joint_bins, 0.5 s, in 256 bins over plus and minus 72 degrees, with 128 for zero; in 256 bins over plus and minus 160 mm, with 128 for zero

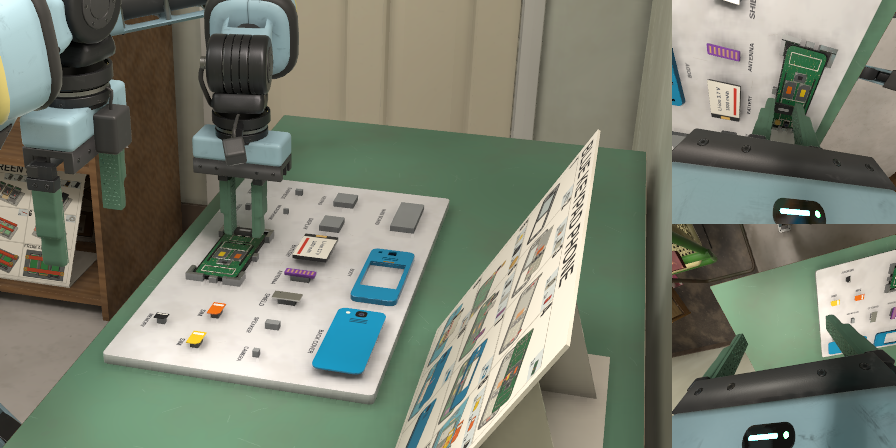R joints 150 48 -89 123 -63 98 -103, 387 -191 1018, 0 0 -100, 0 100 0, 110. L joints 132 44 -100 125 -87 83 -9, 417 163 854, 0 -1 -100, -100 0 0, 25. Torso joints 326. Base. Camera 832 -1027 1468, -22 87 -44, 97 25 1

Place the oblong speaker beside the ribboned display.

128 128 128 128 128 128 128 255 128 136 123 134 124 125 126 53 127 128 128 128
